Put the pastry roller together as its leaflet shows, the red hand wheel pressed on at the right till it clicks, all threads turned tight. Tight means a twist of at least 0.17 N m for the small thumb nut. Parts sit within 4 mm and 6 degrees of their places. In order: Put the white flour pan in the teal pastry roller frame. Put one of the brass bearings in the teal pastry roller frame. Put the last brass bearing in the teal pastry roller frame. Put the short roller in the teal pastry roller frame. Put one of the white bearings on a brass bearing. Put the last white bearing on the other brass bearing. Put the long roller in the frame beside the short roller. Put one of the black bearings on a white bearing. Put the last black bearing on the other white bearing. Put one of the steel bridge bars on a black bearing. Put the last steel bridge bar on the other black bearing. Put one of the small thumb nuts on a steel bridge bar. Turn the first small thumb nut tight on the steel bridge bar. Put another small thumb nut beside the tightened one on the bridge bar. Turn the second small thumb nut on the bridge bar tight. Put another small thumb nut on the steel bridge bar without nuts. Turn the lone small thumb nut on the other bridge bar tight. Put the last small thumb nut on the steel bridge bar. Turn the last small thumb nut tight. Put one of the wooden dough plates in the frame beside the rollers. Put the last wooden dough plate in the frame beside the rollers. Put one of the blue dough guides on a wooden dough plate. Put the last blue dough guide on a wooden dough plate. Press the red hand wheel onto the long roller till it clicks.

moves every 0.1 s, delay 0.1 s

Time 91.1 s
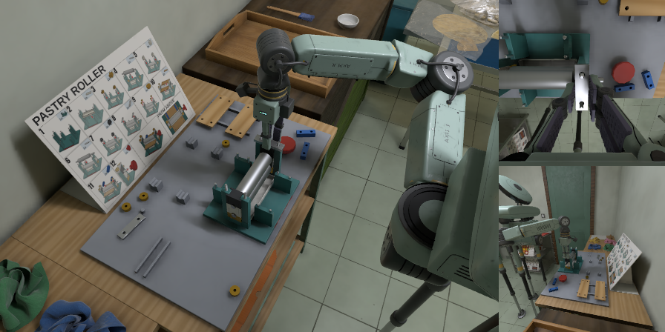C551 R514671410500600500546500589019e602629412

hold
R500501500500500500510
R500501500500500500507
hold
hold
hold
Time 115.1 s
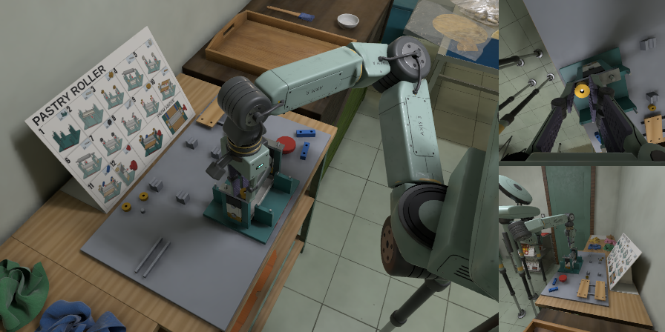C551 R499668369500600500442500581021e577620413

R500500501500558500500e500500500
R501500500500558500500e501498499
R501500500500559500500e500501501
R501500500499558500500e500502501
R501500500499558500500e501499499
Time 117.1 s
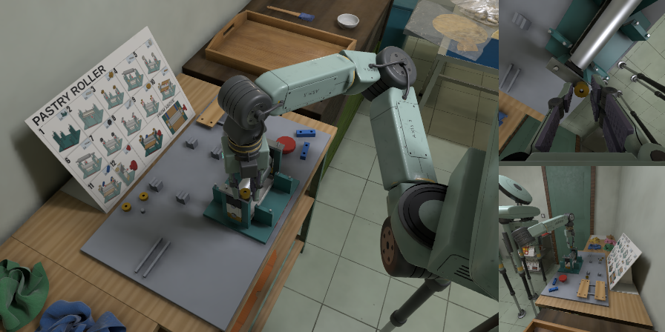C551 R499668369500600500596500528027e574629416

R500500500500442500500e497502500
R500500500500441500500e500500500
R500500500500441500500e502496499
R500500500500441500500e500498499
R500500500500442500500e499499499
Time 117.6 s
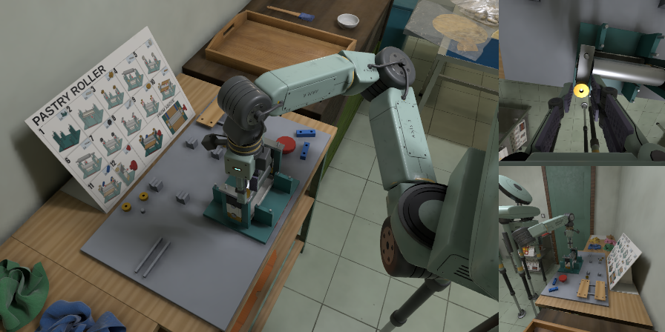C551 R499668369500600500523500597027e574628416

R500500500500442500500e499501500
R500500500500441500500e499503501
R500500500500441500500e500500500
R500500500500442500500e502496499
R500500500500442500500e500501501
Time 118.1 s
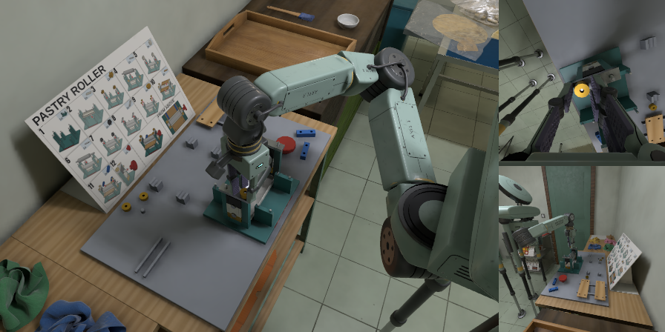C551 R499668369500600500426500568027e573629416

R500500500500442500500e500502501
R500500500500441500500e500500500
R500500500500442500500e500500500
R500500500500441500500e501498499
R500500500500441500500e499501500
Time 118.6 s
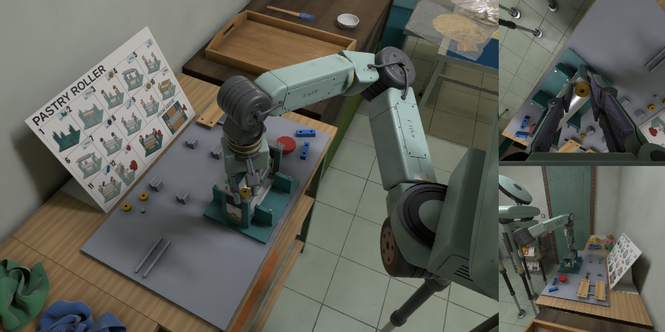C551 R499668369500600500405500470027e573629416

R500500500500441500500e499503501
R500500500500441500500e501499500
R500501500500442500500e499502501
R500500500500446500489e500500500
R500500500500464500500
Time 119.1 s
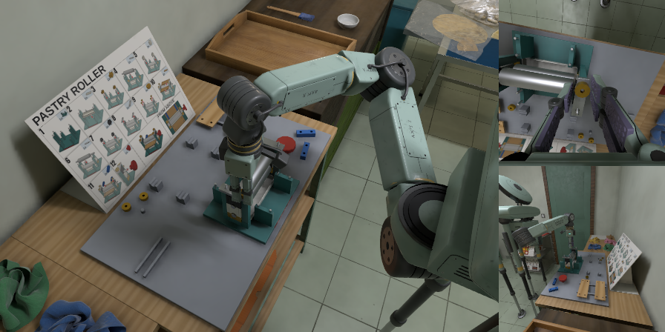C551 R499668369500600500479500402027e573629416

hold
hold
R500500500500500500500
R500500500500500500493
R500500500500500500504
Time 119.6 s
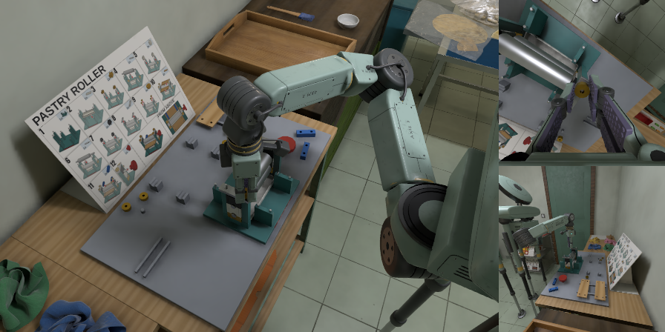C551 R499668369500600500511500401021e573630416

hold
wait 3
R500500500500523500500e508484495
R500500500500547500500
R500500500500557500500
R500500500500558500500e507485494
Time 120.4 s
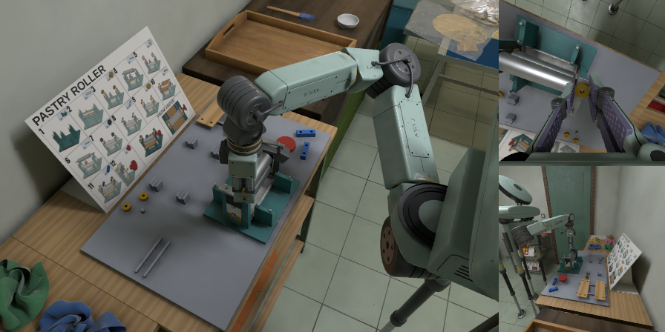C551 R499668369500600500479500402021e576624414

R500500500500557500500e501497499
R500500500500559500500e500500500
R500500500500558500500e500498499
R500500500500558500500e499501500
R500500500500558500500e499501500
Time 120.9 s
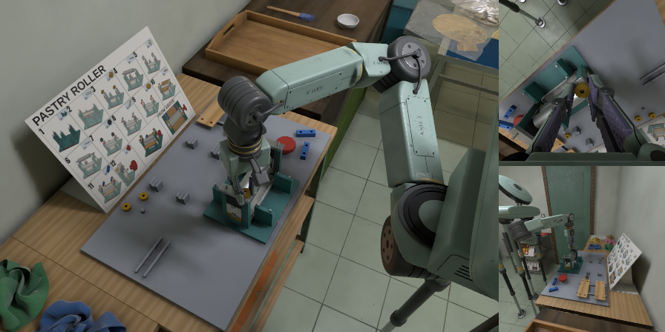C551 R499668369500600500405500469021e577620413

R500500501500558500500e500499499
R500500501500558500500e499500500
R500500501500558500500e499502501
R500500501500558500500e500499499
R500500501500559500500e500499499
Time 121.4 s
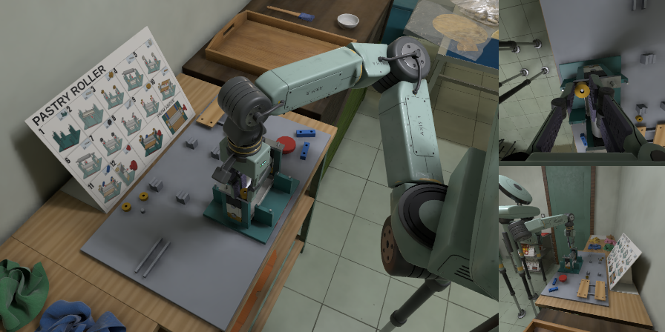C551 R499668369500600500426500567021e577621413

R500500501500559500500e499502501
R501500501500558500500e500500500
R501500501500559500500e501498499
R501500501499559500500e499502500
R501500500499559499500e499502501
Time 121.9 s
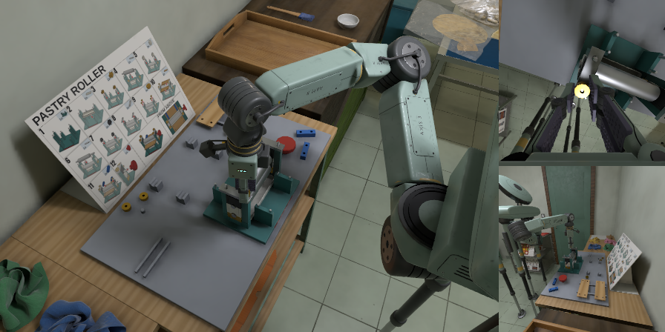C551 R499668369499600500522500598021e577620413

R501500500499558499500e500498499
R501500500500558500500e500500500
R501500500500558500500e499503501
R501500500500558500500e500500500
R501500500499558500500e501499499
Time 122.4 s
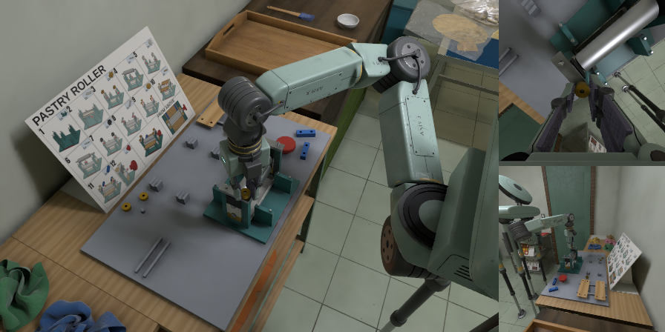C551 R499668369499600500596500529021e577621413

R501500500499559500500e504489494
R501500500500555500510e506486493
R501500500500537499506
R500500500500512499500
R499499500500481500500e494513507
